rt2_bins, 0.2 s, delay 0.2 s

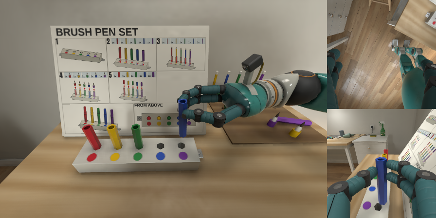R 343 -157 135, 25 96 -10, 97 -25 0, 13, tips 0 -15 146, 12 16 146, -12 15 147. L 313 358 418, 0 -1 -100, 1 -100 1, 126, tips 0 75 145, 12 -74 147, -12 -74 147. Base. Head -24 37. Camera 188 -35 277, 73 -33 -60, -41 -91 0

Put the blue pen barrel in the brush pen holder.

0 129 133 121 130 127 125 255 128 128 128 128 128 128 128 128 128 128 128 128 128 128 128 0 128 128 128 128 128 128 128 128 128 128 128 128 128 128
